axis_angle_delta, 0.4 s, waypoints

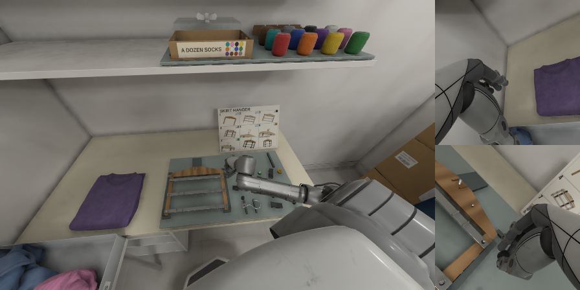R 498 -323 829, 0 0 -100, 99 -14 0, 10, tips 16 37 134, 26 62 135, 6 64 135, -11 46 60. L 495 449 1172, 0 0 -100, -100 0 0, 104, tips 9 10 133, 25 -112 135, 6 -113 135, -11 -113 131. Base. Head -29 46. Camera 123 -38 1535, 61 -33 -72, -48 -88 0

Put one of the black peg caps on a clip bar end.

right position: 2.3 3.4 -0.5; rotation: -0.41 0.89 0.22 0.1; gripper: 0.0; thumb: -0.1 0.9 -0.3; index: -0.1 -0.5 -0.2; middle: 0.0 -0.5 -0.2; ring: 0.0 -0.1 0.1
left position: 0.1 0.1 -0.1; rotation: -0.86 0.51 -0.02 0.1
base: 0.0 0.0 0.0
